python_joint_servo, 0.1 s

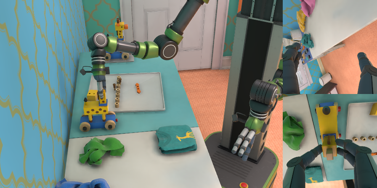R joints 31 30 83 37 -96 118, 607 -455 189, 0 -1 -100, -76 -66 1, 25, tips 0 -22 145, 12 20 146, -12 20 146. L joints 0 6 112 0 -109 0, 600 221 177, 75 0 -66, -66 0 -75, 126, tips 0 75 145, 12 -74 147, -12 -74 147. Torso joints 622. Base. Camera 1478 479 1029, -65 -52 -56, -61 79 -4
right.servo_j([0.532, 0.515, 1.455, 0.650, -1.678, 2.061])
right.gripper.move(0.025)
right.move_thumb(0.000, -0.022, 0.145)
right.move_index(0.012, 0.020, 0.146)
right.move_middle(-0.012, 0.020, 0.146)
left.servo_j([0.002, 0.104, 1.947, 0.000, -1.902, -0.003])
left.gripper.move(0.126)
left.move_thumb(0.000, 0.075, 0.145)
left.move_index(0.012, -0.074, 0.147)
left.move_middle(-0.012, -0.074, 0.147)
torso.move(0.622)
base.move(0.000, 0.000, 0.000)

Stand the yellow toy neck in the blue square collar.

right.servo_j([0.533, 0.514, 1.460, 0.650, -1.682, 2.064])
right.gripper.move(0.026)
right.move_thumb(0.000, -0.023, 0.145)
right.move_index(0.012, 0.022, 0.146)
right.move_middle(-0.012, 0.022, 0.146)
left.servo_j([0.002, 0.103, 1.950, 0.000, -1.903, -0.003])
